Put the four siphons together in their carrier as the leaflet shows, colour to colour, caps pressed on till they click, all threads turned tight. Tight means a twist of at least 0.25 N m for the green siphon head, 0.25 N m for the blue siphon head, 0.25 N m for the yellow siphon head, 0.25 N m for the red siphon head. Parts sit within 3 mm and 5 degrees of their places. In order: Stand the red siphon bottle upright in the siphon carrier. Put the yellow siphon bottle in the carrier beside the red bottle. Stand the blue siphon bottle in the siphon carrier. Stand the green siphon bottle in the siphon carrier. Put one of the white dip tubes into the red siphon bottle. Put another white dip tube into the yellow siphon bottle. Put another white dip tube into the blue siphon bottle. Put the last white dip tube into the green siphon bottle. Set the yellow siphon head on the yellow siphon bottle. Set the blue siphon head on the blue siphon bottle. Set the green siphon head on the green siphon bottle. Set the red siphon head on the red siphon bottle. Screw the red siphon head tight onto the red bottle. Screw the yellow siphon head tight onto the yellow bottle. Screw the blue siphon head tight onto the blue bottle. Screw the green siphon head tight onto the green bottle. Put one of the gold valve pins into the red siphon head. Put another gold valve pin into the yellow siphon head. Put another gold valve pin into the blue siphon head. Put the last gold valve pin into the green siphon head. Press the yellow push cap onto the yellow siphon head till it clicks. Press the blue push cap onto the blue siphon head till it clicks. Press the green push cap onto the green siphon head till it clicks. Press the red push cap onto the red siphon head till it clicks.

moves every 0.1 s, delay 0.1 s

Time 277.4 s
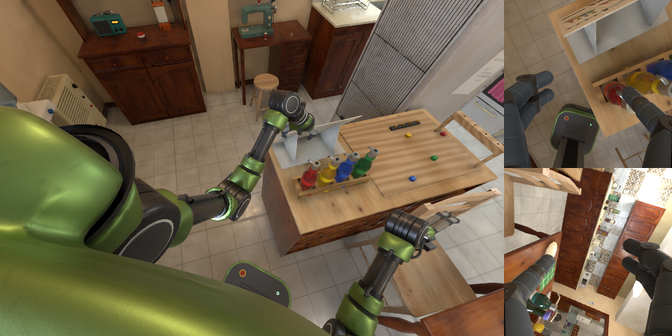C558 R647660293594524525512410541079t500451646i512548647m488548647e549657219 L543654387509594532597499476080t500549646i512452647m488452647e478644310

hold
hold
hold
hold
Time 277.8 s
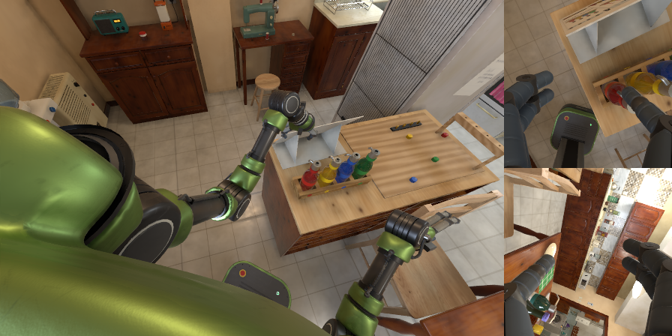C558 R648659293594524526512410541079t500451646i512548647m488548647e551657219 L543654387509594532597499476080t500549646i512452647m488452647e479644310

hold
hold
hold
hold
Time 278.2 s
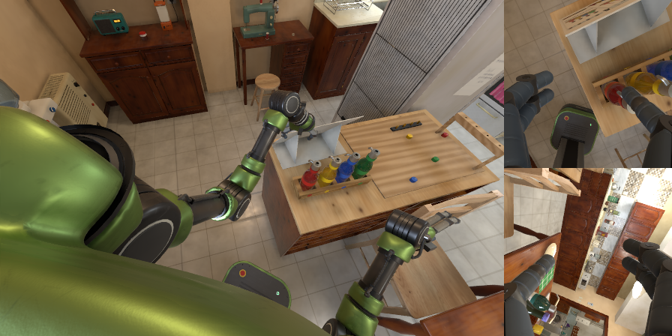C558 R647660293594524525512410541079t500451646i512548647m488548647e550657219 L543654387509594532597499476080t500549646i512452647m488452647e479644310

hold
B500497503
B501490510
B503480519
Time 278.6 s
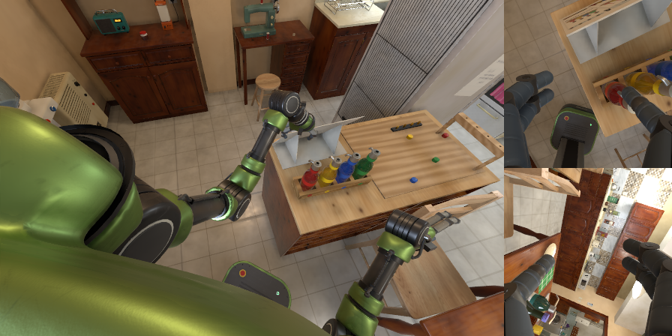C558 R648659293594524525512410541079t500451646i512548647m488548647e551657218 L543654386509594532597498476080t500549646i512452647m488452647e480644310

B505470528
B506461537
B508454545
B509448550
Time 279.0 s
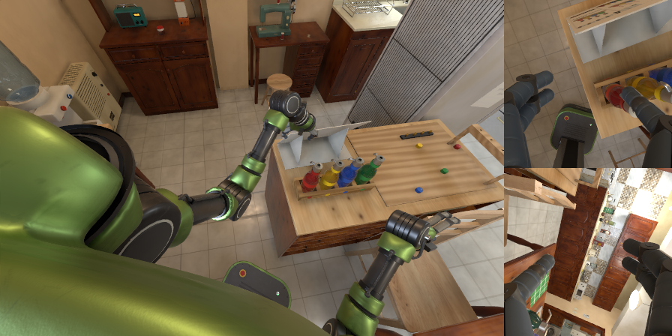C558 R648659293594524525512410541079t500451646i512548647m488548647e549657218 L544654386509594531597498476080t500549646i512452647m488452647e480643311

B510444554
B511441558
B511440559
B511440558
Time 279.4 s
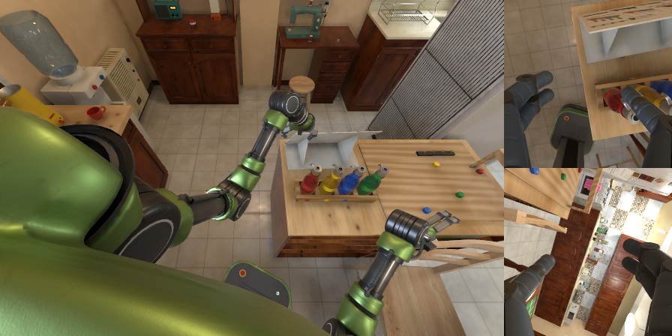C558 R648659293594524526512410541079t500451646i512548647m488548647e547657219 L543654387509594532597499476080t500549646i512452647m488452647e478644312

B511442556
B510446553
B508452547
B507459540
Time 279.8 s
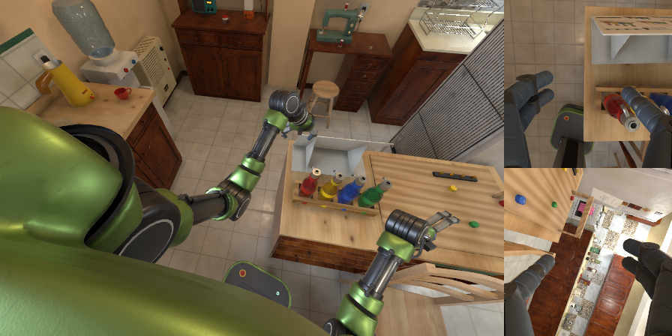C558 R647660293594524525513410541079t500451646i512548647m488548647e547657219 L543654387509594532597499476080t500549646i512452647m488452647e477643312

B505467533
B504475525
B502485515
hold
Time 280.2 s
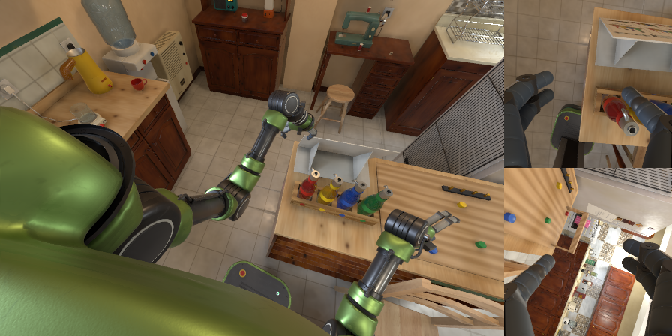C558 R647660293594524526512410541079t500451646i512548647m488548647e548657219 L542654387509594532597499476080t500549646i512452647m488452647e477644310

hold
hold
hold
hold
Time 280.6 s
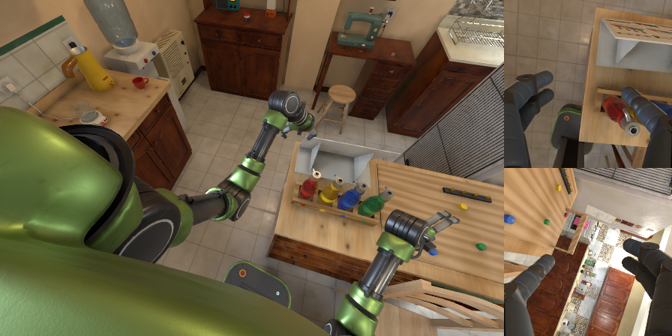C558 R648659293594524526512410541079t500451646i512548647m488548647e551657218 L543654386509594532597498476080t500549646i512452647m488452647e480644310

hold
R494502503498498499500 L502498493498499502500
R484504508495495497500 L501498486496499503500
R473512514491492495500 L502505476492498506500
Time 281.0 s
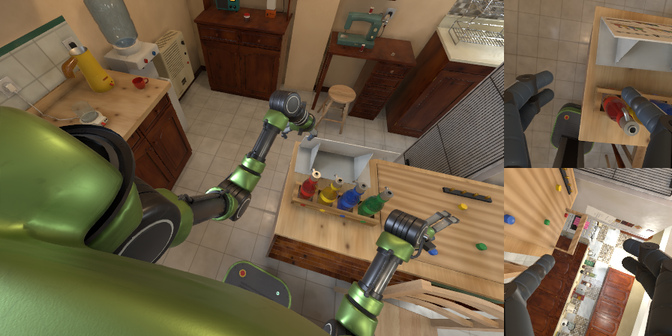C558 R646660294593524526512410542079t500451646i512548647m488548647e550657219 L543654386508595531597499476080t500549646i512452647m488452647e479643310

R465520519488489493500 L502514467489497508500
R461527522486487492500 L504521459486497510500
R459531524486485491500 L505524455485496511500
R459532523486484490500 L505523455485497510500
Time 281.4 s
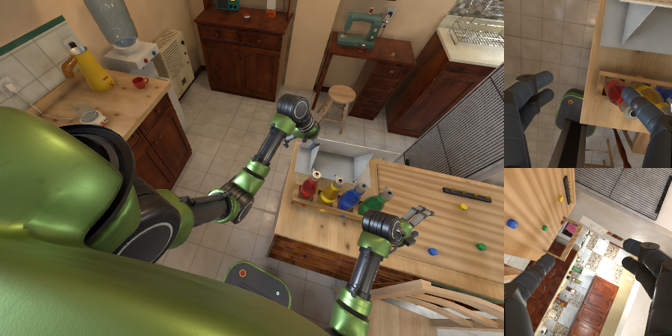C558 R636666300592521534499416554079t500451646i512548647m488548647e549657215 L545659375499598519598505479080t500549646i512452647m488452647e482644308

R459531523486483489500 L505521459486497509500
R459530522486483489500 L504521470489498507500
R459528521487482489500 L502521481
R459527521487482489500 L500516490
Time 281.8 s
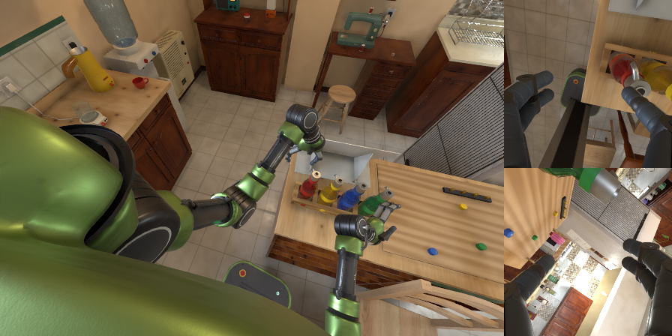C558 R623677308586517547479427565079t500451646i512548647m488548647e548657210 L546666363489599504597512481080t500549646i512452647m488452647e483645305

R459527520487482489500
R459526519488482489500
R460526518488482489500
R460525517489482489500
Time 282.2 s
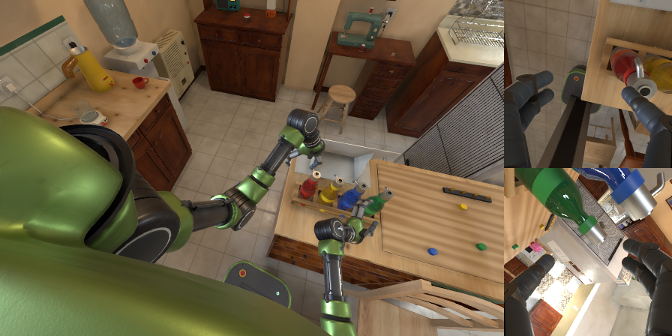C558 R610685315578514562457440568079t500451646i512548647m488548647e550657207 L546669361488599503597512481080t500549646i512452647m488452647e483645303

R459525517489482489500
R458524516489482488500
R458524516489481488500
R458524515489481488500
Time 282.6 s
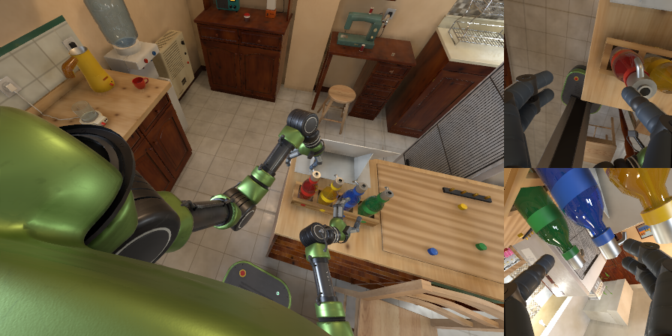C558 R597694321566514574437455564079t500451646i512548647m488548647e551657207 L546670361488599503597512481080t500549646i512452647m488452647e483645303

R457524515490481488500
R457524514490482488500
R456524513490482487500
R456524512490482487500
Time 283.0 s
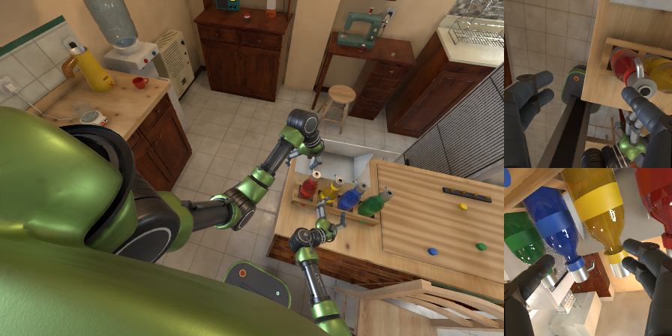C558 R583701326552515584420472554079t500451646i512548647m488548647e553657209 L546670361488599503597512481080t500549646i512452647m488452647e483645303

R456524512491482487500
R457524511491483487500
R460523510492484488500
R467522508493487490500
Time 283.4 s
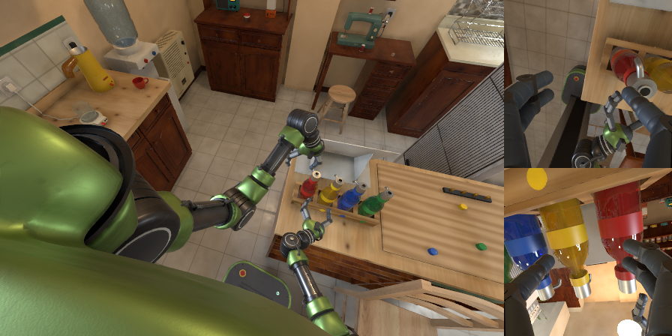C558 R568710330537517591408490539079t500451646i512548647m488548647e553657213 L546670361488599503597512481080t500549646i512452647m488452647e483645303

R474520507495490493500
R484514504497494495500
hold
hold
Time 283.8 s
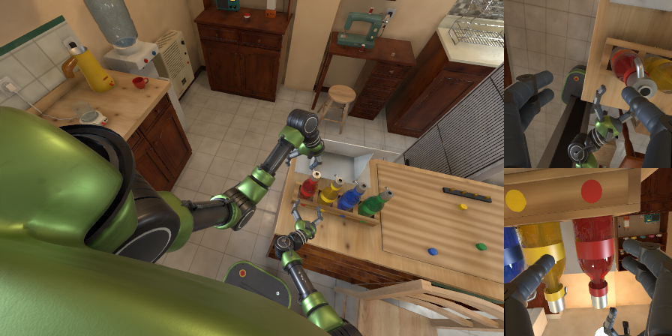C558 R560716333529520594404499529079t500451646i512548647m488548647e552657217 L546670361488599503597512481080t500549646i512452647m488452647e483645303

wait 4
R499500499
hold
R498500500
hold
hold
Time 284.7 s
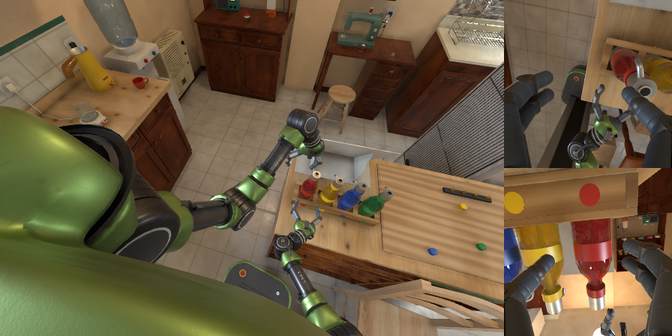C558 R560716333528520594404500529079t500451646i512548647m488548647e552657218 L546670361488599503597512481080t500549646i512452647m488452647e483645303

hold
R501499506 L497510501
R503499513 L495521503499500500500
R505499523 L495528504
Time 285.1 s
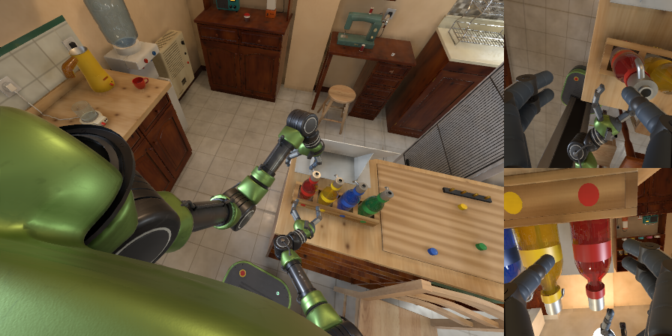C558 R560716334528520594404500529079t500451646i512548647m488548647e552657219 L546671362488599503597512481080t500549646i512452647m488452647e483645303

R506499530 L497528505
R507500531 L499520503
R507499530 L500511501
R506499524
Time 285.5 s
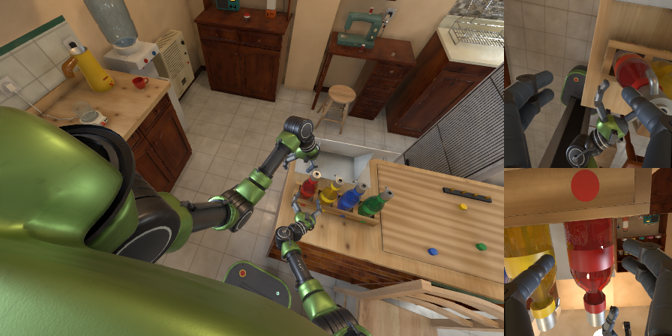C558 R562716343528519594404500529079t500451646i512548647m488548647e550657226 L545679363488599502597512481080t500549646i512452647m488452647e481646302

R504499519
R503499513
R502499510
R501499506
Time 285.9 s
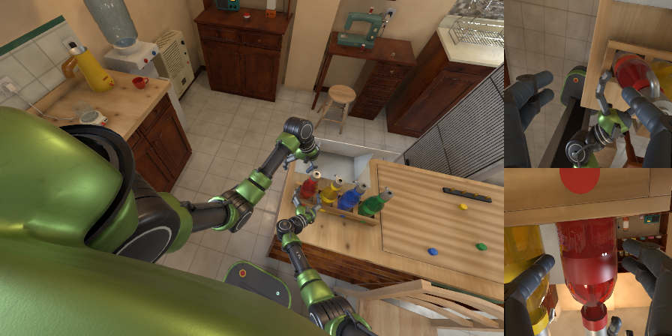C558 R563716349528520594404500529079t500451646i512548647m488548647e548656232 L545680363488599502597512481080t500549646i512452647m488452647e481646302

hold
hold
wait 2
Rt500504500i500496500m500496500
hold
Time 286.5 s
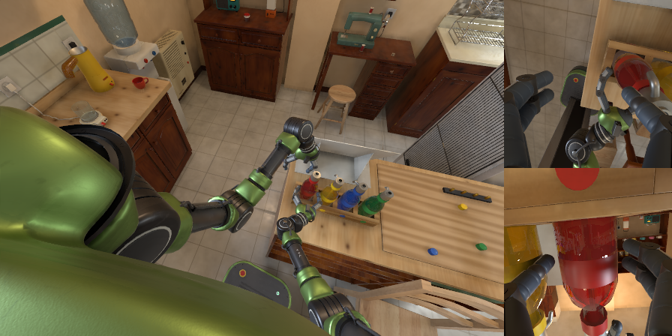C558 R564716351528520594404500529079t500451646i512548647m488548647e548656234 L545680363488599502597512481080t500549646i512452647m488452647e481646302

Rt500504500i500496500m500496500
Rt500505500i500496500m500496500
Ri500495500m500495500
Rt500505500
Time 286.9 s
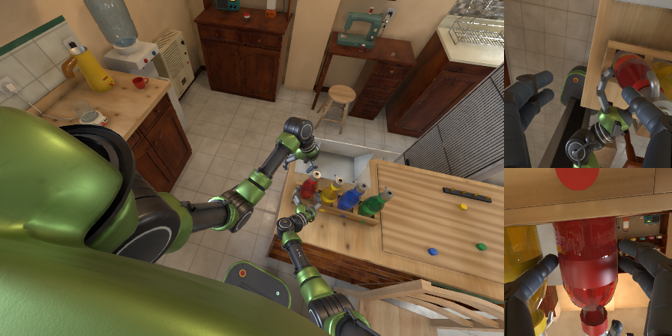C558 R564716351528520594404500529068t500457646i512543647m488543647e548656234 L545680363488599502597512481080t500549646i512452647m488452647e481646302

Rt500505500i500495500m500495500
Rt500500499i500495500m500500499
Rt500499500i500500499
Rt500512498i500492499m500491499
Rt500525495i500483497m500482498
Rt500533491i500476495m500475496
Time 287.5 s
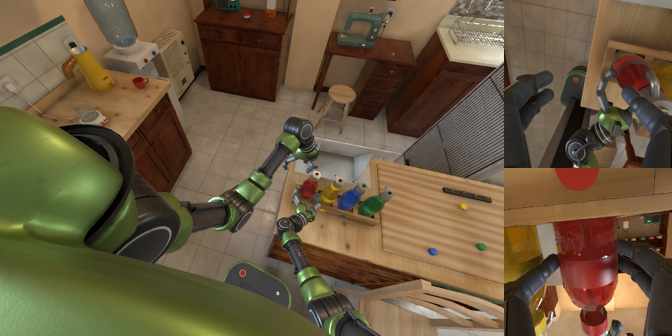C558 R564716351528520594404500529062t500460645i512539646m488540646e548656234 L545680363488599502597512481080t500549646i512452647m488452647e481646302

Rt500531491 L502500502
Rt500531491i500474494m500473495 L506501506
L514502510
L523501511
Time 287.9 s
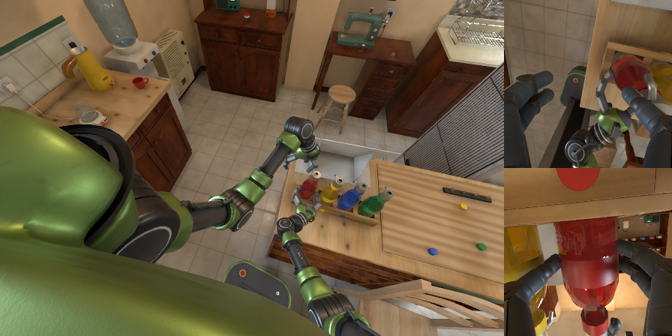C558 R564716351528520594404500529059t500462645i512538646m488540646e548656234 L546680364488599502597512481080t500549646i512452647m488452647e481646303

L530501507
L533500500
L532500490
L528500480
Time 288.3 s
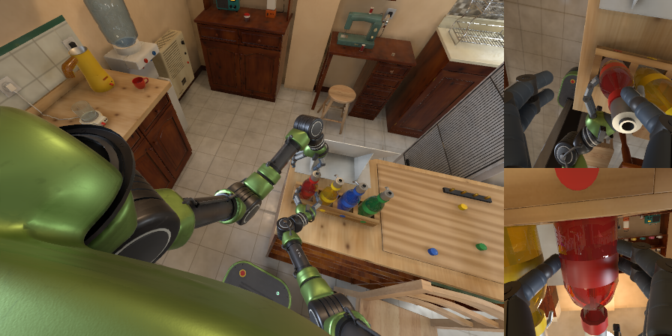C558 R564716351528520594404500529059t500463645i512538646m488540646e548656234 L556681366488599502597512481079t500548646i512452647m488452647e487642306

L521499473
L512499467t500502500
L502500465
L491500466
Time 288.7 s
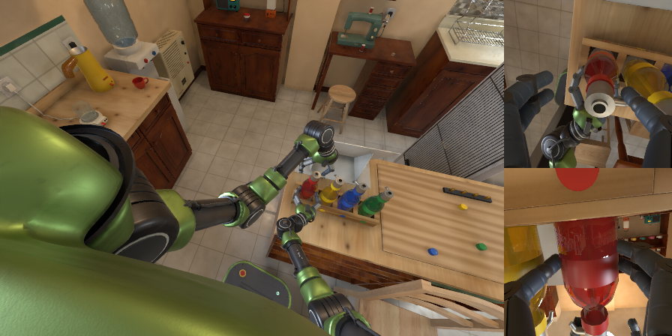C558 R564716351528520594404500529059t500463645i512538646m488540646e548656234 L562681358488599502597512481079t500549646i512452647m488452647e490642304

L482500470t500502500
L474500477
L469500486
L465500496t500499500
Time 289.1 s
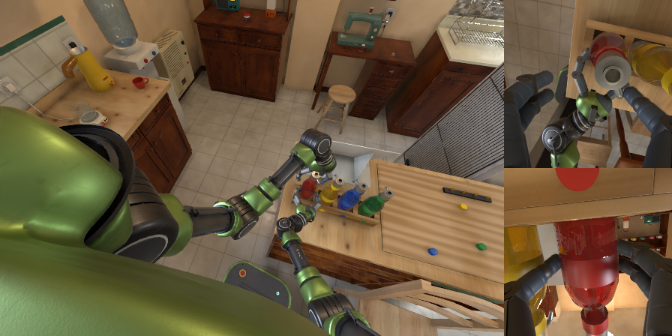C558 R563716351528520594404500529059t500463644i512538646m488540646e548656234 L557681350488599502597512481082t500552646i512452647m488452647e485647297

L466500506t500498500
L470500516t500497500
L477500524t500496500
L485500530
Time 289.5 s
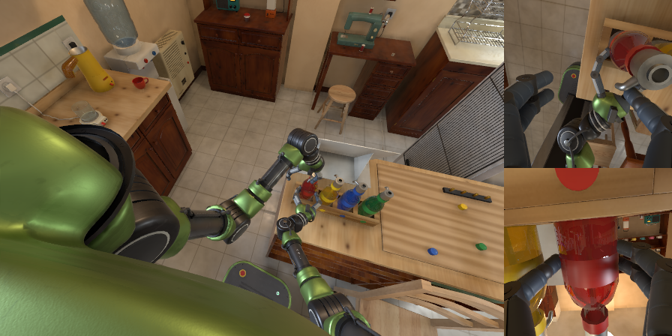C558 R564716351528520594404500529059t500463644i512538646m488540646e548656234 L547681352488599502597512481082t500551645i512452647m488452647e479650295

L495499533
L505499532t500497500
L516499528
L524500522501500500500
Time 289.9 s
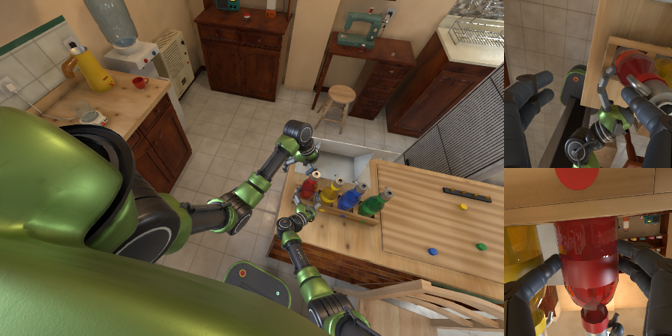C558 R564716351529520594404500529059t500463644i512538646m488540647e548656234 L545681362488599502597512480079t500548645i512452647m488452647e480647300

L530500514
L533500504t500501500
L533499493t500502500
L530499483t500503500
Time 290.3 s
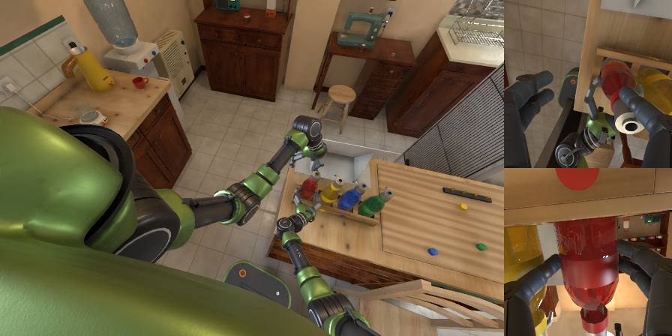C558 R564716351529520594404500529059t500463644i512538646m488540647e548656234 L555682367488599502597512480077t500546645i512452647m488452647e486643306

L524500475
L516500469t500504500
L505500466
L494500465t500503500
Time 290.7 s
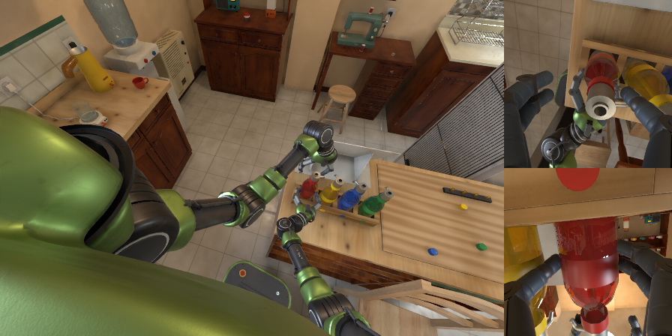C558 R564716351528520594404500529059t500463644i512538646m488540647e548656234 L562682359488599502597512480079t500548646i512452647m488452647e490642304

L484500468t500502500
L476500474
L470500483
L466500492
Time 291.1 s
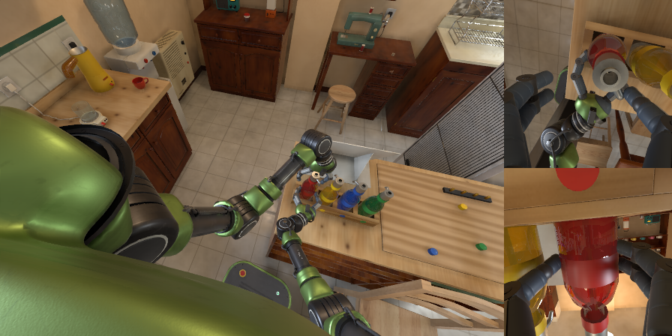C558 R563716351528520594404500529059t500463644i512538646m488540647e548656234 L557682350488599503597512481082t500551645i512452647m488452647e485647297

L466500503t500498500
L468500513
L475500522t500497500
L482499528t500497500
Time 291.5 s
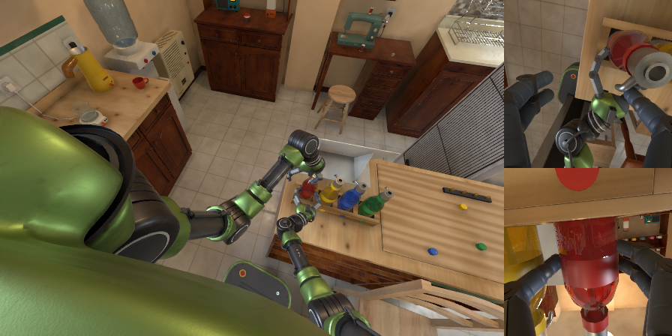C558 R564716351528520594404500529059t500463644i512538646m488540647e548656234 L547682351488599502597512481082t500552645i512452647m488452647e479650294

L492499532t500497500
L502499533t500497500
L512500530t500497500
L522500525
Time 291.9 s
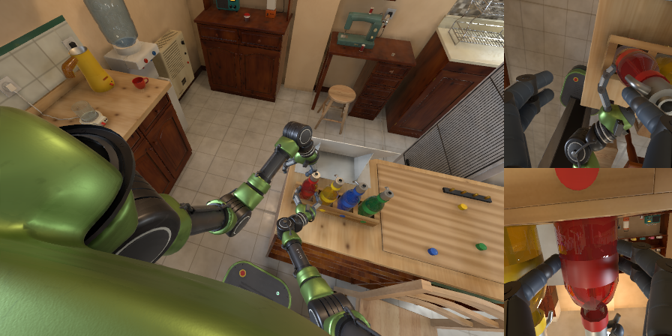C558 R564716351529520594404500529059t500463644i512538646m488540647e548656234 L545682361488599502597512480080t500549645i512452647m488452647e479648299

L528500517
L533499507
L533499497t500501500
L531499486t500502500
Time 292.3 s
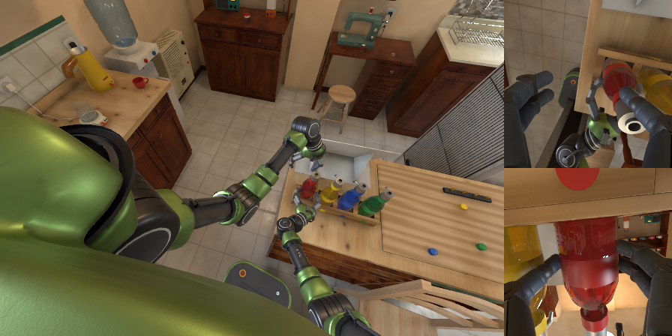C558 R564716351529520594404500529059t500463644i512538646m488540647e548656234 L554682367488599502597512480077t500546645i512452647m488452647e486643306

L526500477t500503500
L519500470t500504500
Rt500529492m500473493 L509500467t500504500
L498500465t500504500
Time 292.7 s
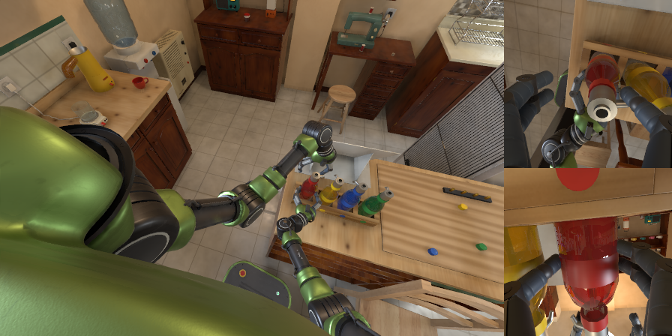C558 R564716351529520594404500529059t500463644i512538646m488540647e548656234 L562682360488599502597512480079t500548645i512452647m488452647e490642304

L487500467
L479499472
L472499480
L467500489t500499500
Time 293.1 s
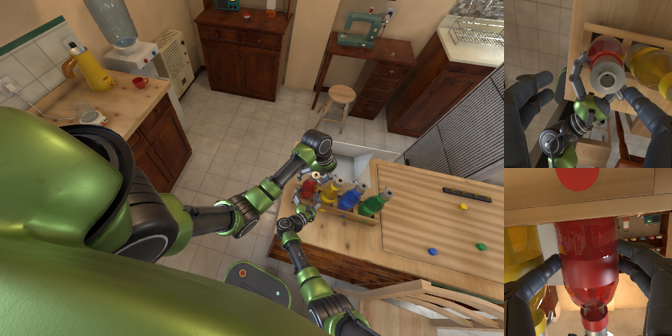C558 R563716351528520594404500529059t500463644i512538646m488540646e548656234 L558682350488599503597512481083t500552645i512452647m488452647e486646298

L466500499t500498500
L467500510t500497500
L472500519
L479500527t500496500
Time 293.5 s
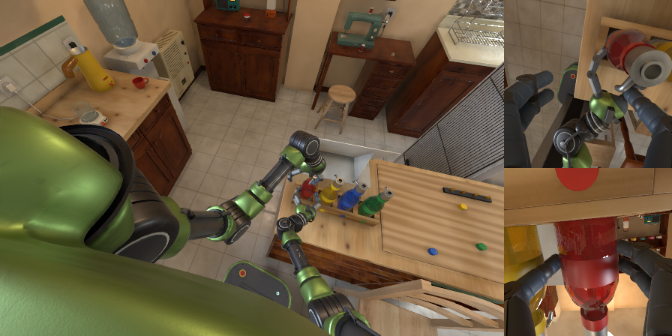C558 R564716351528520594404500529059t500463644i512538646m488540646e548656234 L548683351488599502597512481082t500552645i512452647m488452647e479650294

L488500530
L498500531
L504500527t500497501
L510499521
